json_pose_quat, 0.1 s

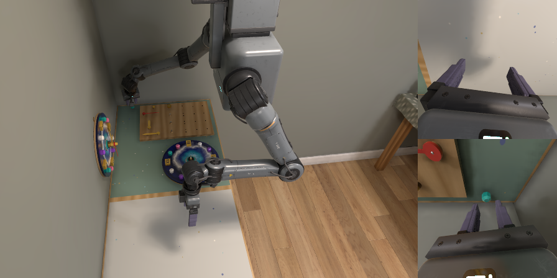R 508 -535 56, 10 -41 -91, 97 25 0, 37. L 246 348 171, 9 18 -98, -7 98 18, 94. Base. Camera 296 986 1233, -13 -69 -71, -99 15 3
{"right": {"position": [0.508, -0.535, 0.056], "rotation": [0.169, 0.597, 0.773, -0.132], "gripper": 0.037}, "left": {"position": [0.246, 0.348, 0.171], "rotation": [0.049, -0.033, 0.994, 0.090], "gripper": 0.094}, "base": [0.000, 0.000, 0.000]}

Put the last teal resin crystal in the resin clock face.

{"right": {"position": [0.510, -0.540, 0.047], "rotation": [0.153, 0.599, 0.776, -0.121]}}
